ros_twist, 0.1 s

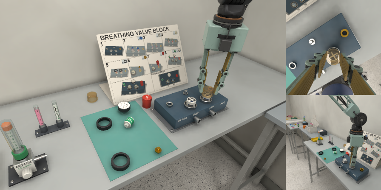R 776 -409 118, 0 0 -100, -64 -77 0, 41. Base. Camera 367 147 512, 70 -43 -57, -50 -86 4

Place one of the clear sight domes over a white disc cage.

twist: {linear: {x: 0.003, y: 0.000, z: -0.057}, angular: {x: 0.00, y: 0.00, z: 0.00}}
gripper: {position: 0.037}
cmd_vel: {linear: {x: 0.000, y: 0.000}, angular: {z: 0.00}}
